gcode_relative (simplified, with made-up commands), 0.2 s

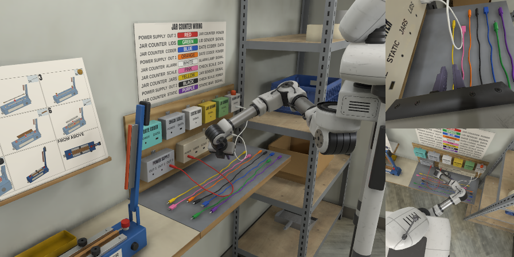R 699 -199 55, 6 -70 -71, -100 -9 1, 15. Base. Camera 174 1096 654, 45 -83 -32, -88 -47 -1

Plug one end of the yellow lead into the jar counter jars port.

G91 G1 X-2.1 Y-7.2 Z-6.8 A-0.1 B0.0 C-4.2 S14.7
